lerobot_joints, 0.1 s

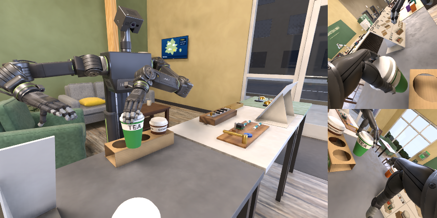R joints 120 100 -121 104 121 -49 -49, 446 -422 201, 20 17 -96, 74 62 26, 81, tips 13 -31 89, 18 110 90, 3 110 91, -11 111 88, -26 105 70. L joints 66 1 -70 92 38 -67 38, 499 -193 190, 12 -17 -98, -68 71 -20, 81, tips 12 8 104, 17 -90 104, 3 -90 106, -11 -87 103, -23 -85 88. Torso joints 740. Base. Camera 1048 -441 387, -78 57 -26, 59 81 0
{"right_j1.pos": 119.6, "right_j2.pos": 100.2, "right_j3.pos": -120.7, "right_j4.pos": 104.2, "right_j5.pos": 121.1, "right_j6.pos": -49.1, "right_j7.pos": -49.0, "right_grip.pos": 100, "right_thumb_x.pos": 12.6, "right_thumb_y.pos": -31.0, "right_thumb_z.pos": 89.2, "right_index_x.pos": 17.7, "right_index_y.pos": 110.0, "right_index_z.pos": 89.9, "right_middle_x.pos": 3.2, "right_middle_y.pos": 110.3, "right_middle_z.pos": 90.5, "right_ring_x.pos": -10.8, "right_ring_y.pos": 111.1, "right_ring_z.pos": 87.8, "right_little_x.pos": -26.0, "right_little_y.pos": 105.4, "right_little_z.pos": 69.5, "left_j1.pos": 66.3, "left_j2.pos": 1.5, "left_j3.pos": -70.4, "left_j4.pos": 91.9, "left_j5.pos": 38.4, "left_j6.pos": -67.1, "left_j7.pos": 37.6, "left_grip.pos": 100, "left_thumb_x.pos": 12.2, "left_thumb_y.pos": 7.6, "left_thumb_z.pos": 103.8, "left_index_x.pos": 17.3, "left_index_y.pos": -90.4, "left_index_z.pos": 103.6, "left_middle_x.pos": 3.2, "left_middle_y.pos": -90.0, "left_middle_z.pos": 105.6, "left_ring_x.pos": -10.9, "left_ring_y.pos": -87.1, "left_ring_z.pos": 102.5, "left_little_x.pos": -23.0, "left_little_y.pos": -84.6, "left_little_z.pos": 87.6, "t1.pos": 739.7, "forward.pos": 0.0, "left.pos": 0.0, "turn_left.pos": 0.0}

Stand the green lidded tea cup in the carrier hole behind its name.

{"right_j1.pos": 119.6, "right_j2.pos": 100.2, "right_j3.pos": -120.8, "right_j4.pos": 104.2, "right_j5.pos": 121.0, "right_j6.pos": -49.0, "right_j7.pos": -48.9, "right_grip.pos": 100, "right_thumb_x.pos": 12.9, "right_thumb_y.pos": -31.2, "right_thumb_z.pos": 89.1, "right_index_x.pos": 17.7, "right_index_y.pos": 110.1, "right_index_z.pos": 89.8, "right_middle_x.pos": 3.2, "right_middle_y.pos": 110.3, "right_middle_z.pos": 90.5, "right_ring_x.pos": -10.8, "right_ring_y.pos": 110.8, "right_ring_z.pos": 88.0, "right_little_x.pos": -26.1, "right_little_y.pos": 105.0, "right_little_z.pos": 69.8, "left_j1.pos": 67.9, "left_j2.pos": 1.0, "left_j3.pos": -75.5, "left_j4.pos": 98.9, "left_j5.pos": 35.9, "left_j6.pos": -70.4, "left_j7.pos": 47.2, "left_grip.pos": 87, "left_thumb_x.pos": 12.0, "left_thumb_y.pos": -24.8, "left_thumb_z.pos": 105.7, "left_index_x.pos": 15.0, "left_index_y.pos": -69.3, "left_index_z.pos": 107.7, "left_middle_x.pos": 4.5, "left_middle_y.pos": -76.9, "left_middle_z.pos": 106.5, "left_ring_x.pos": -9.3, "left_ring_y.pos": -79.1, "left_ring_z.pos": 103.9, "left_little_x.pos": -23.0, "left_little_y.pos": -84.7, "left_little_z.pos": 87.5, "t1.pos": 739.9, "forward.pos": 0.0, "left.pos": 0.1, "turn_left.pos": 0.0}
